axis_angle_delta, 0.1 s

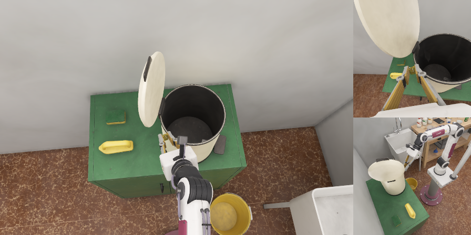R 546 24 397, 74 22 -64, 23 -97 -7, 18. Camera 269 16 1258, 37 -4 -93, -9 -100 0

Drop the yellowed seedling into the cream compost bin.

position: 3.5 -6.2 0.3; rotation: -0.41 -0.06 -0.91 4.9; gripper: 1.7
